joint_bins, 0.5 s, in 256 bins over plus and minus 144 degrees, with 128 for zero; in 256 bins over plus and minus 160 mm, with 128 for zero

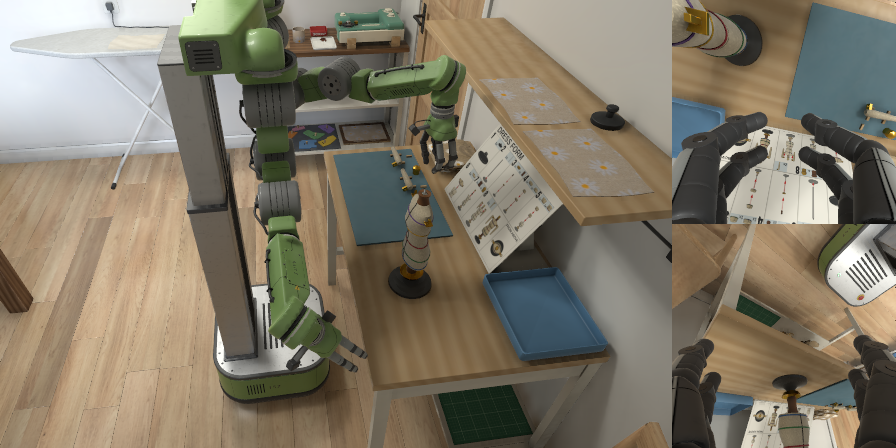R joints 89 -5 82 12 146 144 -91, 178 -568 121, 36 37 -86, -64 76 6, 126, tips 18 -74 147, 18 74 147, -18 74 147, -18 -74 147. L joints -39 37 65 10 53 -140 14, 523 -163 312, 5 -2 -100, -19 98 -3, 31, tips 19 23 147, 18 -24 147, -18 -24 146, -18 23 147. Torso joints 761. Base. Camera 84 -1189 1049, 12 74 -67, 99 -15 1

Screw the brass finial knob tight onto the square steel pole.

128 128 128 128 128 128 128 255 128 128 128 128 128 128 128 128 128 128 128 128 138 110 138 132 121 136 139 62 128 128 128 128 128 128 128 128 128 128 128 128 128 128 128 128
